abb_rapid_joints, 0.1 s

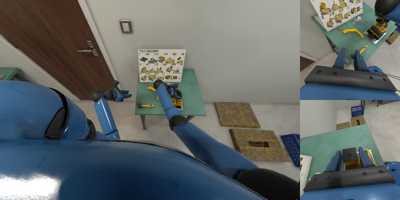R joints -33 35 53 -53 -104 -77, 590 -95 103, 20 -79 -58, -97 -24 0, 52. L joints 37 -8 129 47 -97 125, 441 282 183, 63 -44 -64, -57 -82 0, 29. Torso joints 676. Base. Camera 94 18 805, 48 13 -87, 27 -96 0
T_ROB_R: MoveAbsJ [-32.6,34.8,52.6,-52.8,-103.5,-76.7], vmax, fine, tool0;
T_ROB_R: g_MoveTo 52.5;
T_ROB_L: MoveAbsJ [36.6,-8.4,129.1,47.1,-97.0,124.8], vmax, fine, tool0;
T_ROB_L: g_MoveTo 29.1;
Set_torso [676.3];
Set_base [0.0,0.0,0.0];

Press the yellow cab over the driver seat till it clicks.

T_ROB_R: MoveAbsJ [-32.6,34.9,52.4,-52.8,-103.5,-76.6], vmax, fine, tool0;
T_ROB_R: g_MoveTo 58.3;
